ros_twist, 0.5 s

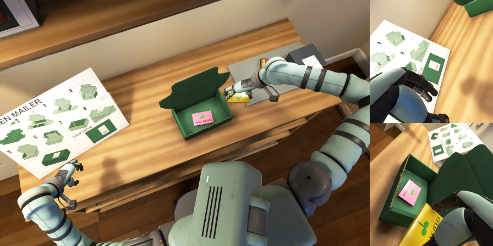R 457 -234 943, 0 0 -100, 38 92 0, 81, tips 13 -9 104, 18 84 106, 3 84 105. L 373 420 961, 0 0 -100, -91 42 0, 31, tips 13 -17 104, 18 -61 105, 3 -61 105. Base. Camera 132 82 1826, 32 -9 -94, -34 -94 -3

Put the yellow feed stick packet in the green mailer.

right_twist: {linear: {x: 0.002, y: 0.249, z: -0.035}, angular: {x: 0.00, y: 0.00, z: 0.35}}
right_gripper: {position: 0.066}
right_thumb: {thumb_x: 0.000, thumb_y: 0.000, thumb_z: 0.000}
right_index: {index_x: 0.000, index_y: 0.000, index_z: 0.000}
right_middle: {middle_x: 0.000, middle_y: 0.000, middle_z: 0.000}
left_twist: {linear: {x: 0.001, y: 0.002, z: -0.001}, angular: {x: 0.00, y: 0.00, z: 0.00}}
left_gripper: {position: 0.031}
left_thumb: {thumb_x: 0.000, thumb_y: 0.000, thumb_z: 0.000}
left_index: {index_x: 0.000, index_y: 0.000, index_z: 0.000}
left_middle: {middle_x: 0.000, middle_y: 0.000, middle_z: 0.000}
cmd_vel: {linear: {x: 0.000, y: 0.000}, angular: {z: 0.000}}
